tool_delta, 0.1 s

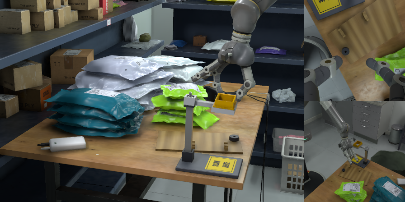R 263 446 1530, -14 99 5, -76 -14 64, 48, tips 0 -37 175, 30 124 157, 0 35 178, -30 124 157. Camera 639, 0 30 95, 100 -1 0

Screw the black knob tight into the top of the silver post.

R474490544507499473501t500499500i500500500m500500500r500500500
